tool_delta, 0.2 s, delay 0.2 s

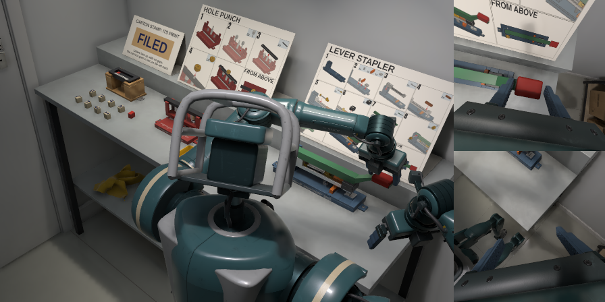R 376 780 775, -7 91 41, 98 -1 21, 105. L 428 822 1056, 30 90 33, 74 0 -67, 62. Base. Camera 966, 0 58 82, 100 -1 0

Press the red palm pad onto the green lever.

R500500500 L503481465500500500505
